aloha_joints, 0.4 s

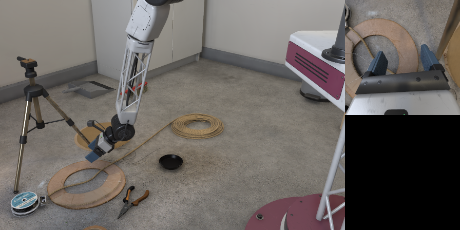R joints -49 91 15 59 126 38 17, 592 800 74, 0 76 -65, 100 0 0, 80. Camera -632 574 876, 89 -9 -45, -10 -100 2
[-0.854, 1.582, 0.254, 1.024, 2.203, 0.665, 0.304, 0.85]

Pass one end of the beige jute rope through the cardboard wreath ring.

[-0.857, 1.674, 0.217, 0.925, 2.160, 0.640, 0.362, 0.85]
